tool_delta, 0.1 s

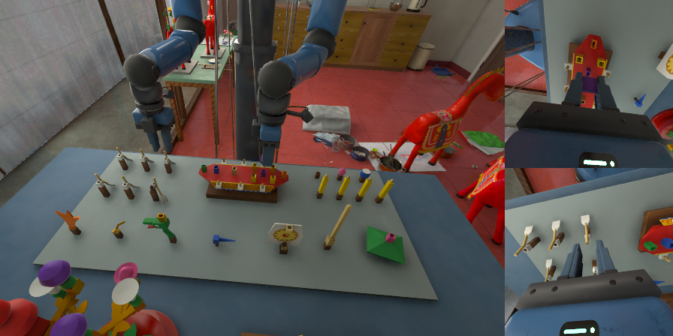R -257 439 540, 0 100 -4, 100 0 -7, 28. L 59 417 479, 1 100 0, -7 0 -100, 26. Base. Camera 560, 3 69 72, 100 -4 0

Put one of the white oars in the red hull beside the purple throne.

R500500500 L499500505500500500492 B500500500
